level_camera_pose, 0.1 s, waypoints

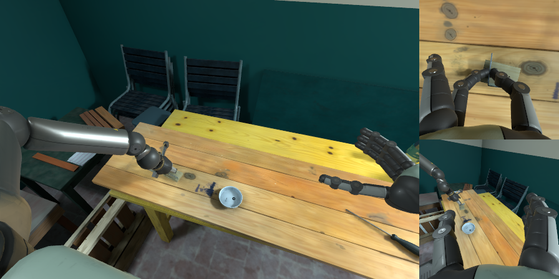R 307 330 267, -59 16 79, 77 -21 61, 126, tips 0 -75 145, 23 74 147, 0 74 147, -23 74 147. L -189 702 511, 7 89 45, 95 8 -31, 0, tips 0 9 145, 23 -88 141, 0 -5 146, -23 -88 141. Camera 737, 0 71 71, 100 0 0
R577583317441516579577479561126t500500500i500500500m500500500r500500500 L453675378507589545595508469000t500500500i500500500m500500500r500500500

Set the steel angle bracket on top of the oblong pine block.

L453676378507589545595508469000t500501500i500499499m500499500r500500499
